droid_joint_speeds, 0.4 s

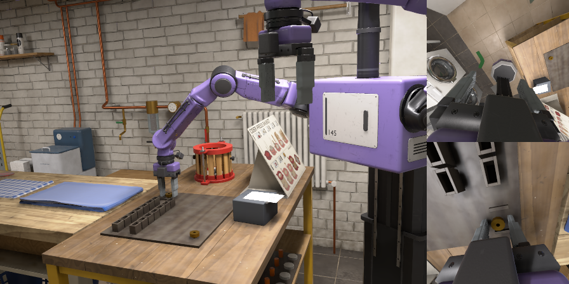R joints 115 24 -32 72 42 -53 -80, 469 -585 25, 0 0 -100, 62 -78 0, 44. L joints 149 22 39 70 4 -117 65, 537 210 436, 0 0 -100, 0 -100 0, 94. Torso joints 829. Base. Camera 1006 772 494, -48 -86 -19, -87 49 -6

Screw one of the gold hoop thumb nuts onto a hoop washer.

[-0.01, 0.00, 0.00, -0.01, 0.00, 0.00, 0.00, 0.91, 0.00, 0.00, 0.00, 0.00, 0.00, 0.00, 0.00, 0.00, 0.000, 0.000, 0.000, 0.000]
